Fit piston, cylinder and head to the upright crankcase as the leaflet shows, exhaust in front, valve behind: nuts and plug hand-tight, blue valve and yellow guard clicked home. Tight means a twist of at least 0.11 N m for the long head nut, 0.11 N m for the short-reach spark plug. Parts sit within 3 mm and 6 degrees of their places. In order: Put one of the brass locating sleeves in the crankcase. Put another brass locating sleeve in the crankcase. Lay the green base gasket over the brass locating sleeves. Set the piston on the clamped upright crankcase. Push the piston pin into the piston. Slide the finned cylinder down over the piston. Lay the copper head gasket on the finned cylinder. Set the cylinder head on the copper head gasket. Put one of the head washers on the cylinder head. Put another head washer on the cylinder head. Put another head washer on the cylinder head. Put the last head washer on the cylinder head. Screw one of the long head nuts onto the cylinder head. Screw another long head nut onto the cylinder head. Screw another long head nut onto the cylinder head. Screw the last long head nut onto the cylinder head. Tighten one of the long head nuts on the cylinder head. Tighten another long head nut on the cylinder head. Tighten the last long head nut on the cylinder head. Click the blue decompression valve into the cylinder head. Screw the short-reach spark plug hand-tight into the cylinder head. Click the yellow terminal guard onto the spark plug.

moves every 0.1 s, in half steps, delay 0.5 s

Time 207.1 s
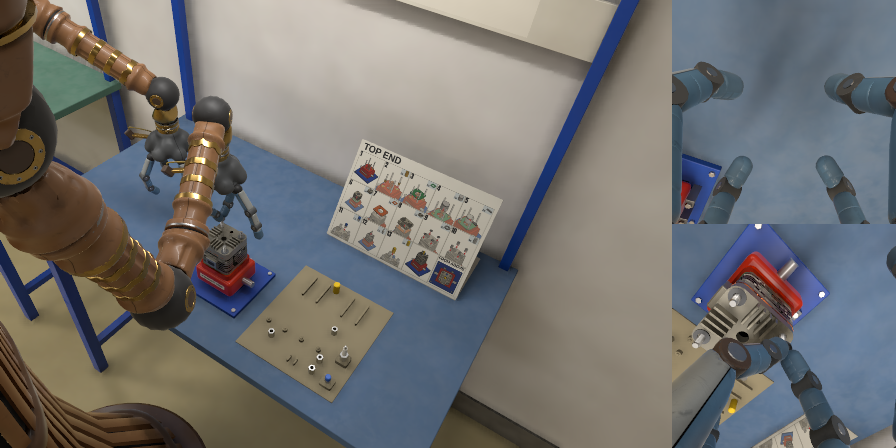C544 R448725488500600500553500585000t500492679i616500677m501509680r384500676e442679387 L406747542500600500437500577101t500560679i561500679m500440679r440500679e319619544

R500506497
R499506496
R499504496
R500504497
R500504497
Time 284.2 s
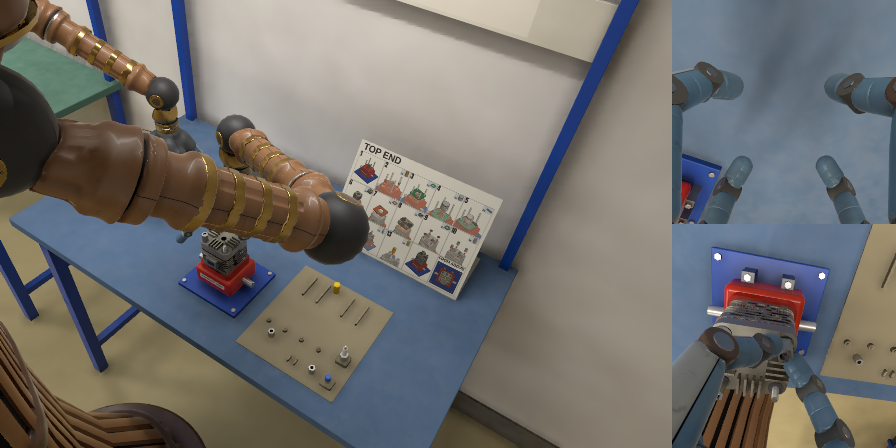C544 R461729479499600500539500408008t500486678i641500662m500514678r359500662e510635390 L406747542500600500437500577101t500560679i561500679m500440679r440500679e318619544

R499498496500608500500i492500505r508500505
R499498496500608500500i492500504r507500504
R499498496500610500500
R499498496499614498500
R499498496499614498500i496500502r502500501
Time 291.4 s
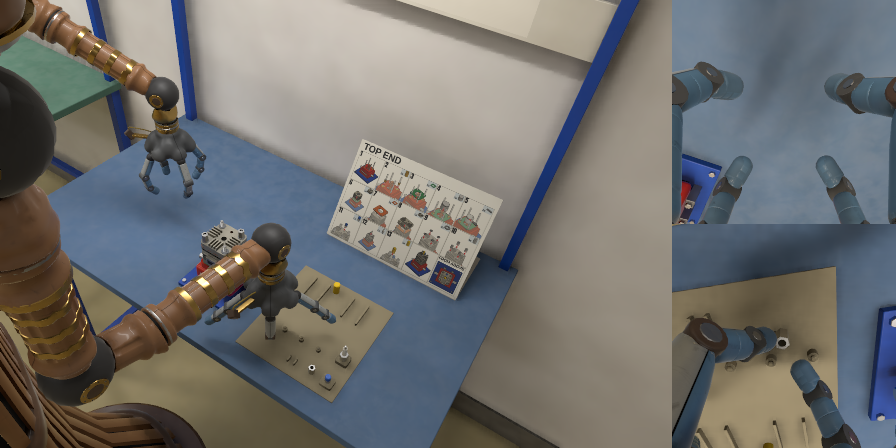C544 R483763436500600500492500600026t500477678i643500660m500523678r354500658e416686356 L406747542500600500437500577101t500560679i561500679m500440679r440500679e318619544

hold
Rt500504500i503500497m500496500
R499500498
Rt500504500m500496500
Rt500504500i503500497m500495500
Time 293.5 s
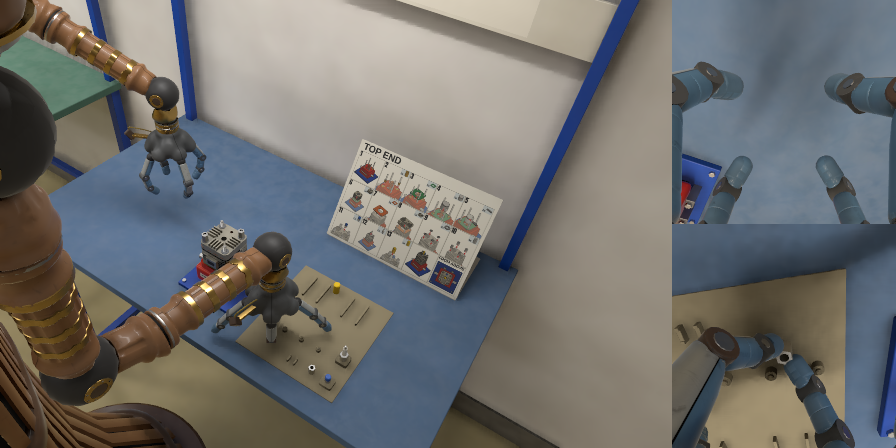C544 R484769436500600500492500600008t500486678i632500669m500514678r366500667e417686356 L406747542500600500437500577101t500560679i561500679m500440679r440500679e318619544

R484402512498464501500
R476418522498444501500r503500501
R470444530498426501500i497500501m501486492r503500501
R464468531498416501500
R463482534500414500500i497500501
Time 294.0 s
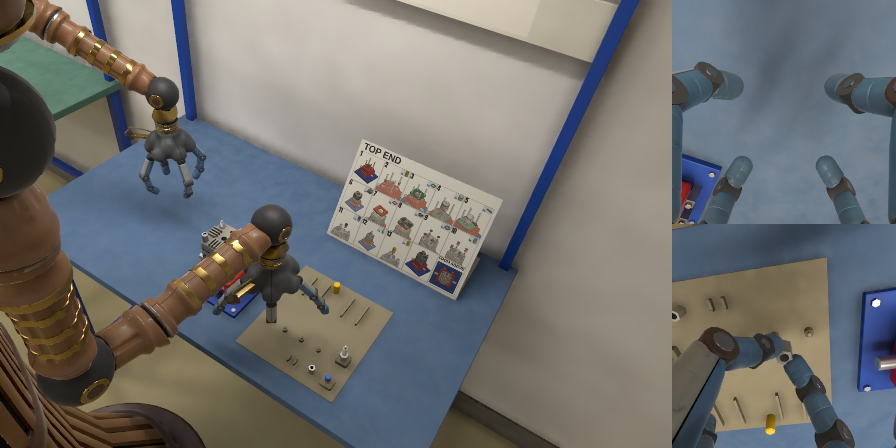C544 R484747436501600501492499600008t500486678i624500673m500514678r378500674e416686356 L406747542500600500437500577101t500560679i561500679m500440679r440500679e318619544

R462486533500416500500
R464486531500416500500
R466488532500416500500
R464488531501416502500
R464486531501416502500
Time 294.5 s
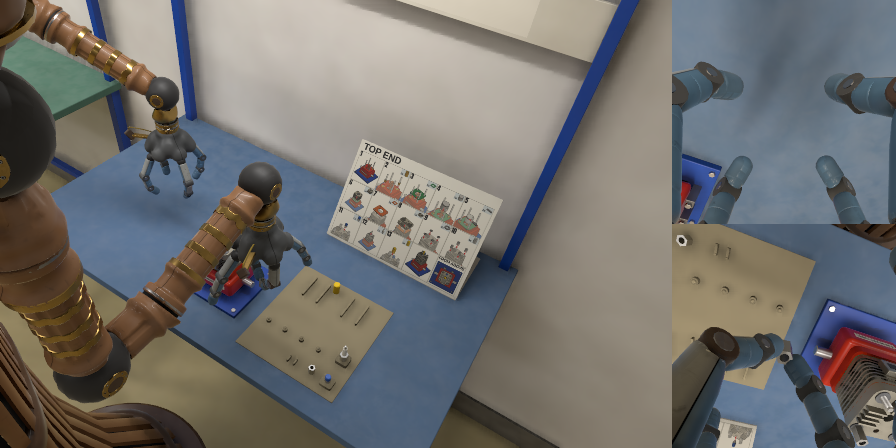C544 R477728443500600500439500580008t500486678i617500676m500514678r384500677e422686358 L406747542500600500437500577101t500560679i561500679m500440679r440500679e319619544

R464486531500418500500
R464488531500416500500
R466488532501416502500
R464488531501418502500
R465486530503420500500e534494523
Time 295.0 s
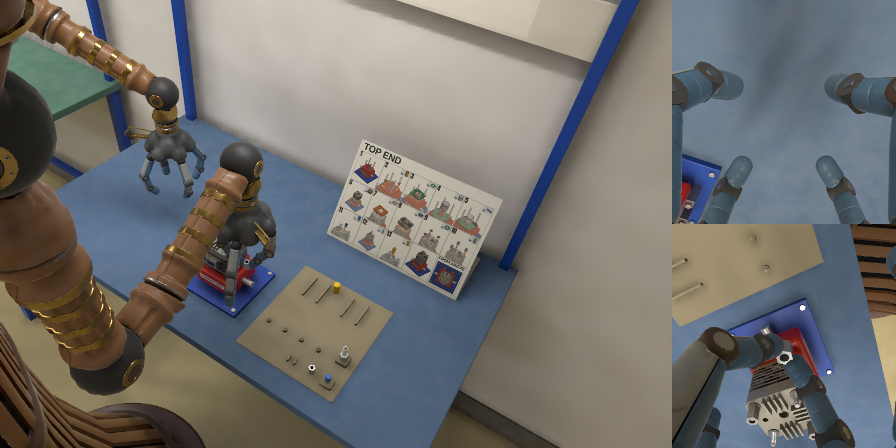C544 R468725451500600500402500518008t500486678i616500677m500514678r384500677e427686361 L406747542500600500437500577101t500560679i561500679m500440679r440500679e318619544

R470496524503434500500
R484514512500460500500
R491518504500480500500
R497508500
hold
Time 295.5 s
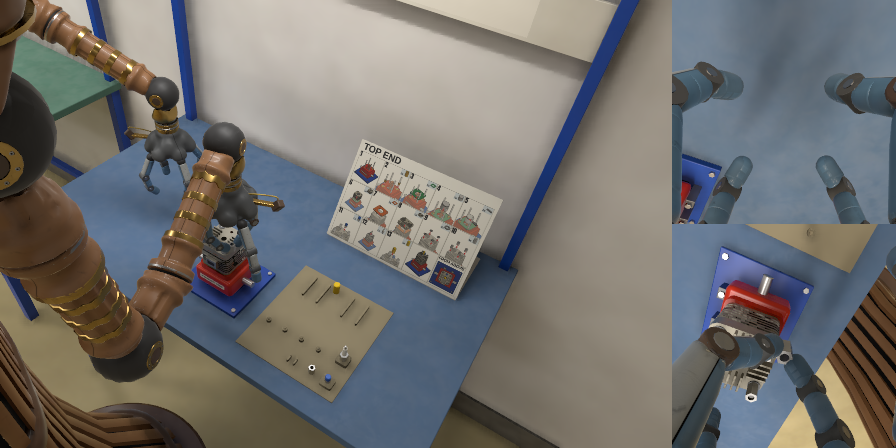C544 R457722462500600499424500435008t500486678i616500677m500514678r384500677e433685366 L406747542500600500437500577101t500560679i561500679m500440679r440500679e318619544

hold
hold
R500500497
hold
R500502497m499486492
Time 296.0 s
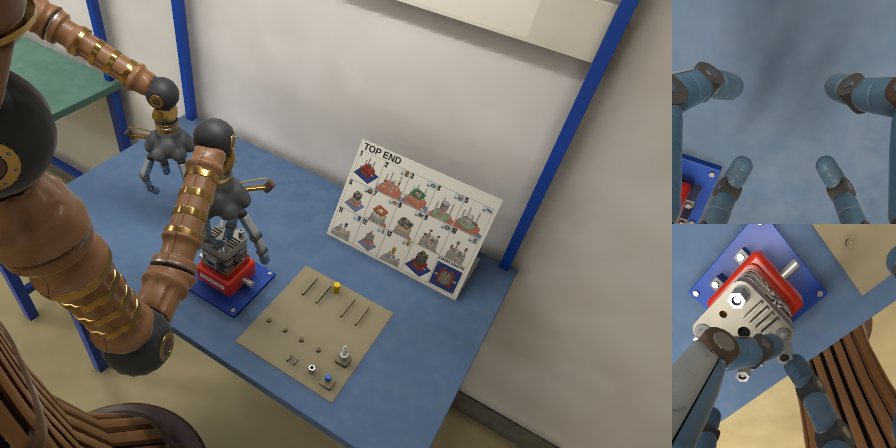C544 R453724466500600499452500412008t500486678i616500677m500514678r384500677e436685368 L406747542500600500437500577101t500560679i561500679m500440679r440500679e318619544

R500506497
R500508497
R499508496
R499508496
R500508497
R500508497
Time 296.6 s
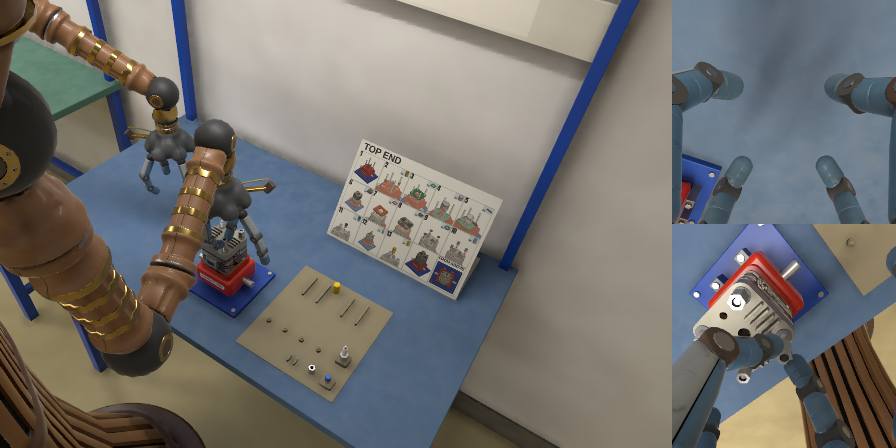C544 R453724467500600500451500413008t500486678i616500677m500514678r384500677e436685368 L406747542500600500437500577101t500560679i561500679m500440679r440500679e318619544

R500508497
R500508497
R500506497
Rm502486492
hold
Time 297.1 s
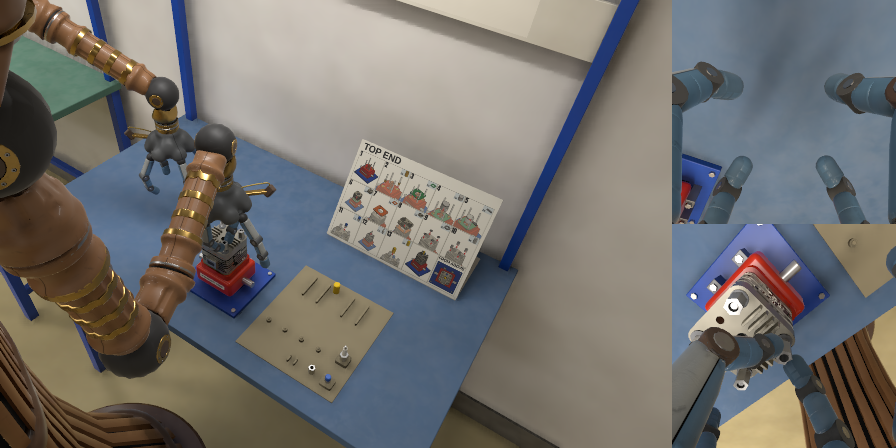C544 R453727467500600500451500413008t500486678i616500677m499514678r384500677e435685368 L406747542500600500437500577101t500560679i561500679m500440679r440500679e318619544

hold
R502500496500526500500
R501500494501556502500
R499502496503578500500
R499502496500590500500
R499500496500594500500
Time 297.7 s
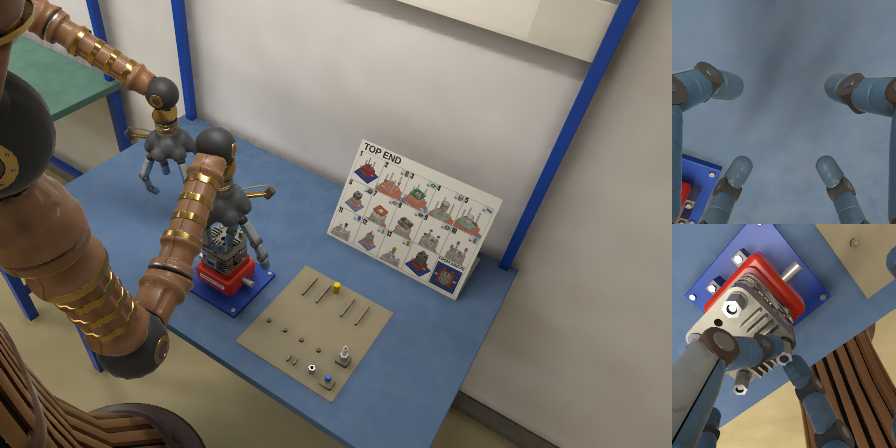C544 R453728467500600500451500413008t500486678i616500677m499514678r384500677e435685367 L406747542500600500437500577101t500560679i561500679m500440679r440500679e318619544

R499500496500594500500
R499500496500594500500
R499502496500594500500
R499500496500594500500
R499500496500594503500
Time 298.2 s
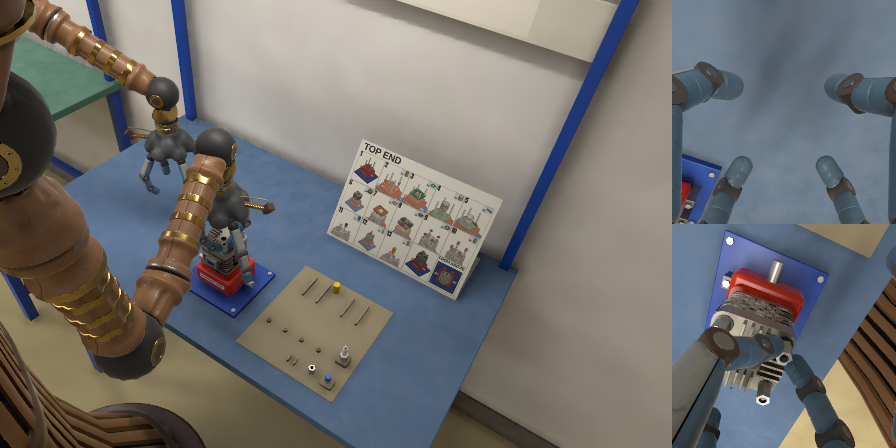C544 R453729467500600501413500450008t500486678i616500677m500514678r384500677e433685367 L406747542500600500437500577101t500560679i561500679m500440679r440500679e319619544

R499500496501594502500
R499500496500594500500
R499500496500594500500
R499500496501594502500
R499500496501594502500
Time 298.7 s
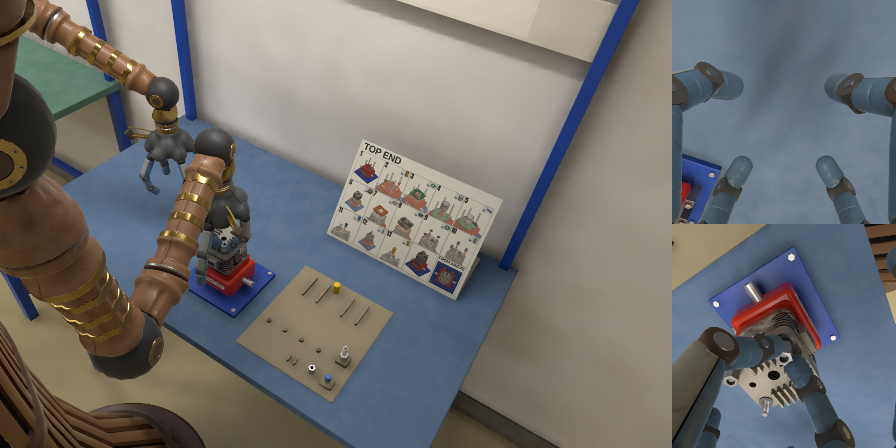C544 R453729466501600501407500538008t500486678i616500677m500514678r384500677e432685367 L406747542500600500437500577101t500560679i561500679m500440679r440500679e318619544

R499500496498594501500
R499500496498594501500
R499500496501592502500
R499500496501592502500
R499500496500594500500
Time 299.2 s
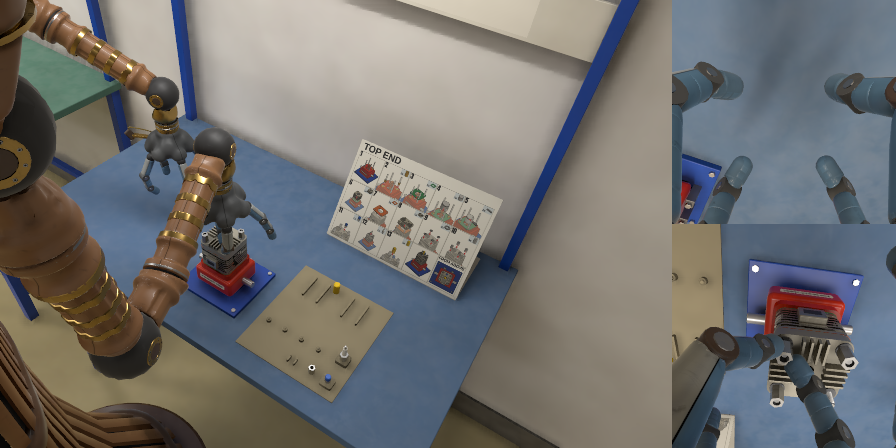C544 R453729466500600501473499596008t500486678i616500677m500514678r384500677e432685367 L406747542500600500437500577101t500560679i561500679m500440679r440500679e318619544

R499500498500594500500t500509496m498485492
R500500497501594502500
R500500497501594502500
R500500497500594500500
R500500497500594500500
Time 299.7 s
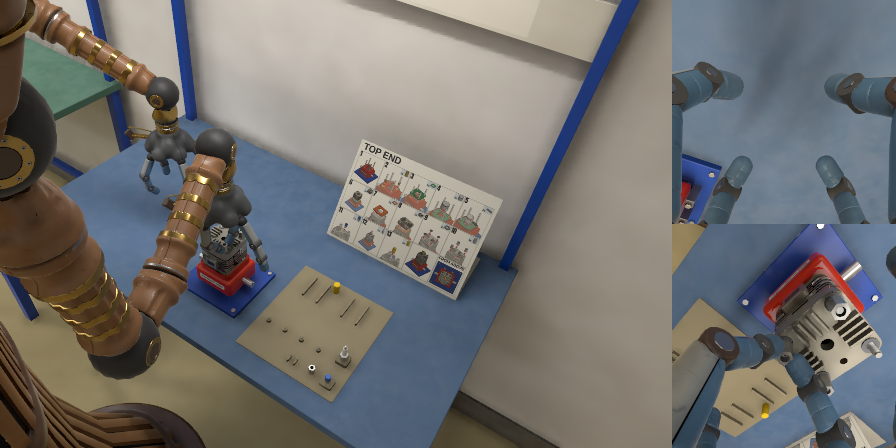C544 R453729466500600501559500581008t500486678i616500677m501514678r384500677e431685367 L406747542500600500437500577101t500560679i561500679m500440679r440500679e318619544

R500500497500594500500
R500500497501594502500
R499500496501594502500
R499500496500582500500
R500500497500566500500m499487493
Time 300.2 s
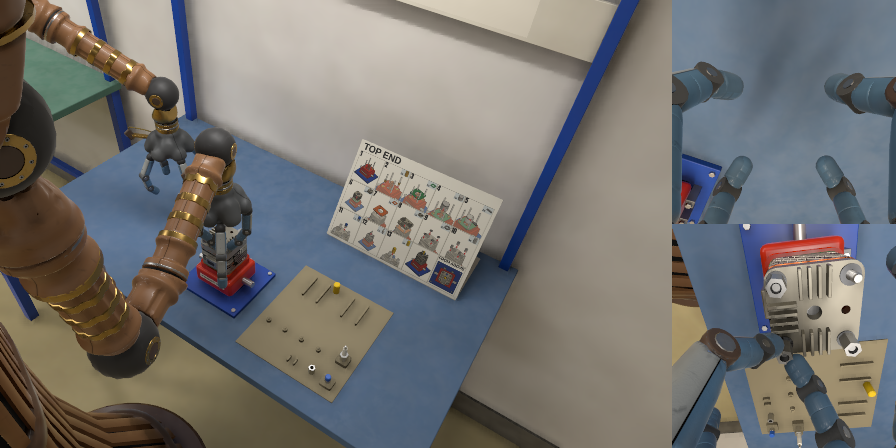C544 R453729466500600500600500503008t500486679i616500677m500514678r384500677e431685367 L406747542500600500437500577101t500560679i561500679m500440679r440500679e318619544

R500500497500542500500t500505498m499494497
R500500497500518500500t500499500m500501500
Rt500499500m500502500
Rt500498500i502500499m500502500r498500499
Rt500496500m500504500
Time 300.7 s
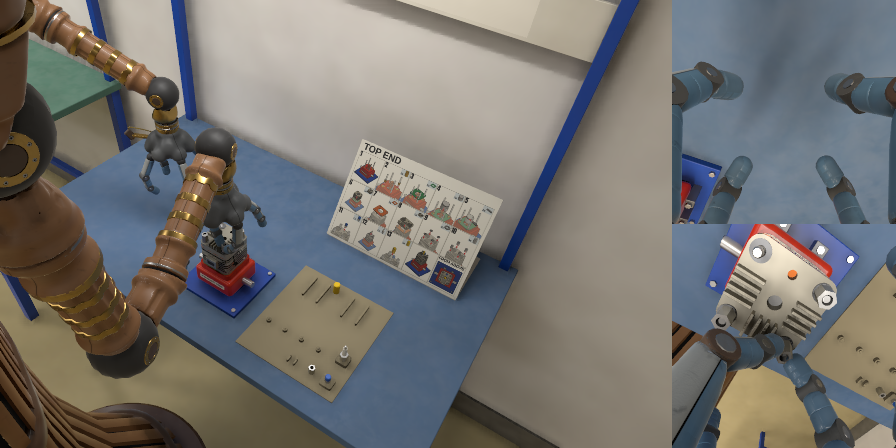C544 R453729466500600500567500426007t500486679i616500677m500513678r384500677e431685367 L406747542500600500437500577101t500560679i561500679m500440679r440500679e318619544

Rt500495500i511500494m501505500r489500494
Rt500495500i519500489r483500490
R496498495i520500488m500504501r483500490
Ri518500488r485500490
Rt500498501i511500492r489500492
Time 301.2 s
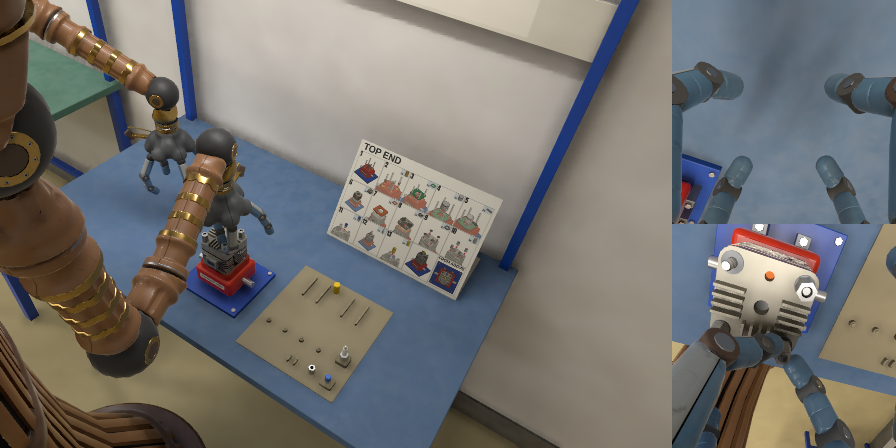C544 R453729466500600500551500414010t500485679i616500677m499515678r384500677e431685368 L406747542500600500437500577101t500560679i561500679m500440679r440500679e318619544

R499500498500474500500i507500494r490500493
R500498497500436500500r493500495
R500498497500412500500i502500498
R500498497502406499500r499500499
R500496497502408499500i501500499
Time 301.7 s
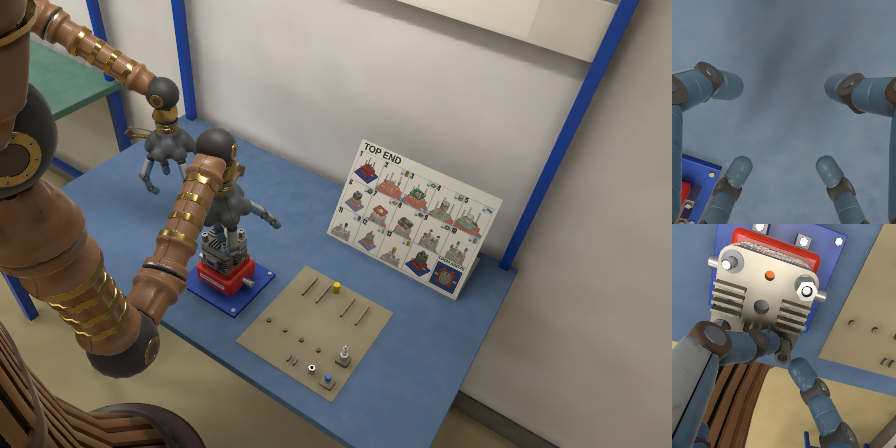C544 R453729466500600500551500414019t500481678i636500666m500520678r367500667e431685367 L406747542500600500437500577101t500560679i561500679m500440679r440500679e318619544

R499496496500408500500
R499498496499406498500r497500497
R500498497500406497500
R500498497500408500500
R500498497500408500500
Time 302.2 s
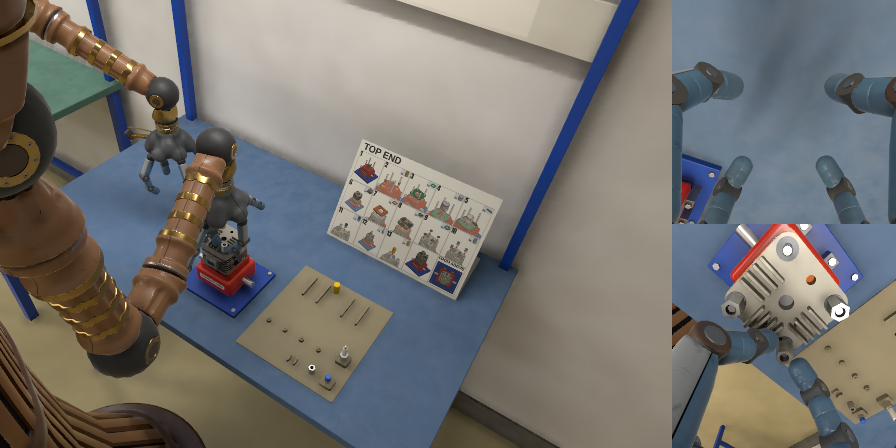C544 R453729466500600500586501449021t500479679i645500658m500520679r355500658e431685367 L406747542500600500437500577101t500560679i561500679m500440679r440500679e318619544

R500500497500408500500
R499500496500408500500
R499498496500408500500
R500498497500406500500
R500498497502406499500
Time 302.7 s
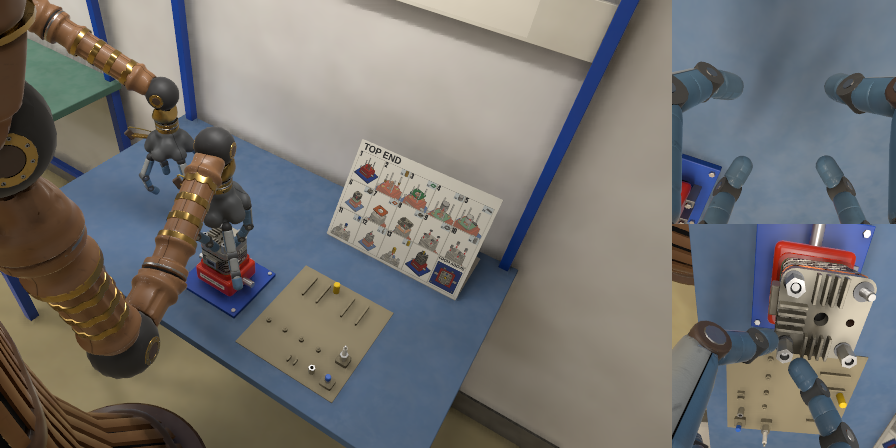C544 R453728466500600500590500544021t500479679i646500658m500520679r357500660e431685367 L406747542500600500437500577101t500560679i561500679m500440679r440500679e318619544

R499498498502408499500e511498502
R498500497499408498500
R502500496499408498500
R500498497500408500500
R500498497502408499500
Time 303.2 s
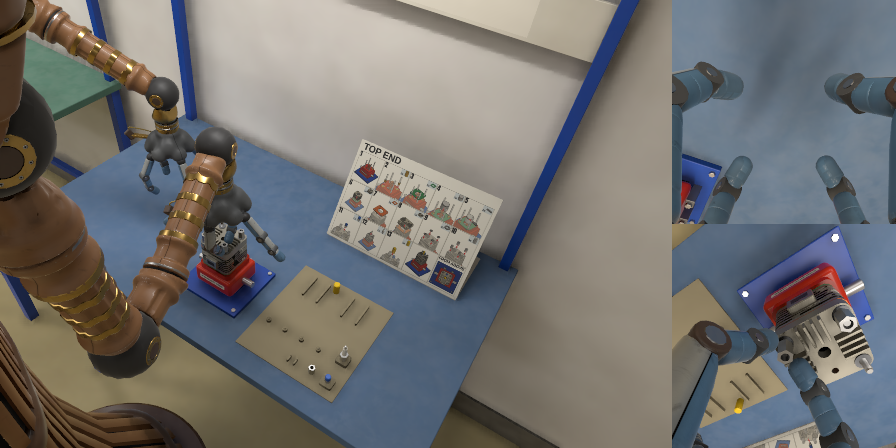C544 R453728466499600500521500598021t500479679i646500658m500520679r357500660e431685367 L406747542500600500437500577101t500560679i561500679m500440679r440500679e318619544

R498498497502406499500
R498498497500406500500
R500498497500408500500
R500500497502408499500
R499500496502408499500
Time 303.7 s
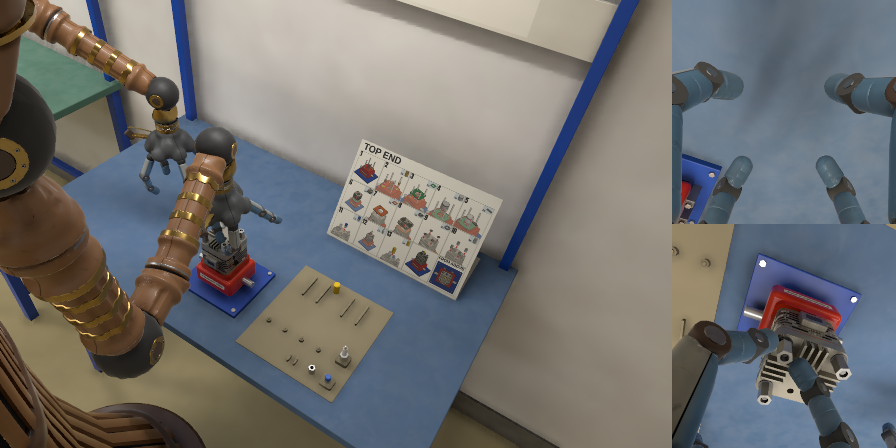C544 R453728466500600500437500578021t500479679i646500658m500520679r357500660e433685367 L406747542500600500437500577101t500560679i561500679m500440679r440500679e318619544

R499498496499408498500
R500498497499408498500
R500500497502408499500
R499500496502416499500
R498498497500430500500
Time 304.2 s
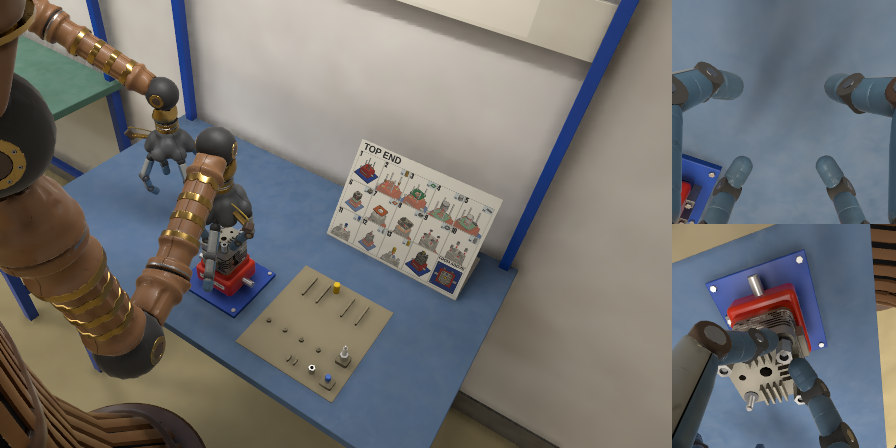C544 R453728466500600501400500499021t500479679i646500658m500520679r357500660e433685367 L406747542500600500437500577101t500560679i561500679m500440679r440500679e318619544

R500498497500458500500
hold
hold
hold
R498502497
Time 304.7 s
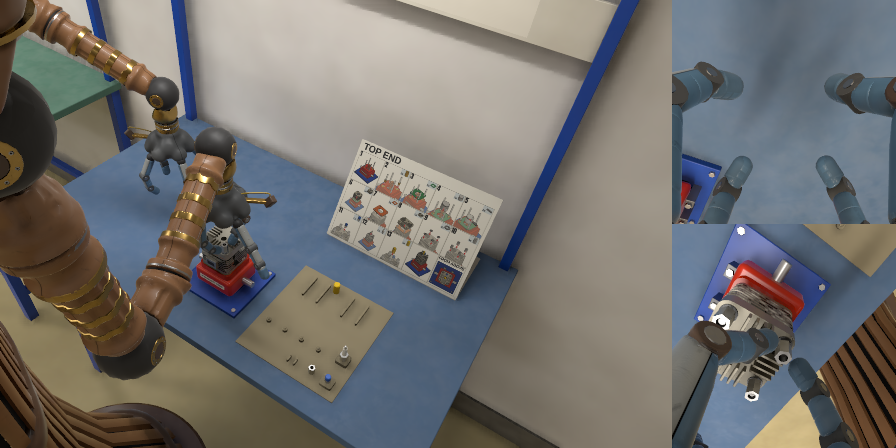C544 R453728466500600500436500423021t500479679i646500658m500520679r357500660e433685367 L406747542500600500437500577101t500560679i561500679m500440679r440500679e318619544

R498504497t500503500m500498500r497500497
Rt500505500m500496500
R499500496t500505500m500495500
Rt500500499m500495500r497500497
Rm500495500
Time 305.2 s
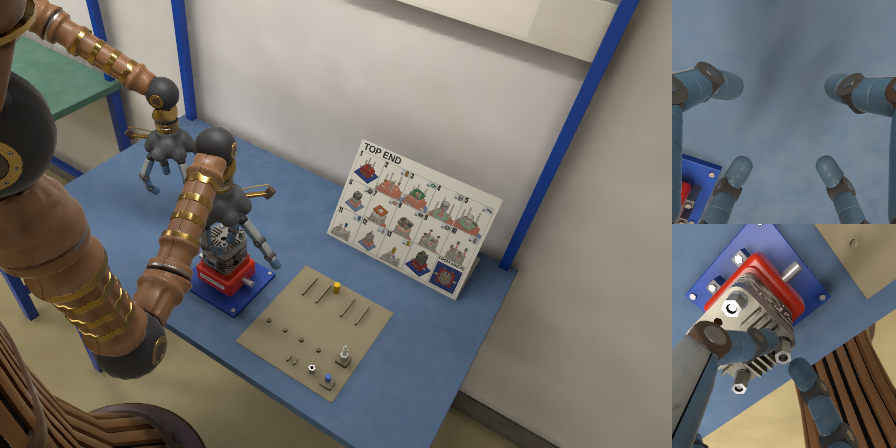C544 R453728466500600500452500412021t500479679i646500658m500520679r357500660e434685367 L406747542500600500437500577101t500560679i561500679m500440679r440500679e318619544

Rt500500499m500494500
Rm500494500
Rm501493499
Rm501492498
Rt500506498i499500501m501492496r497500497
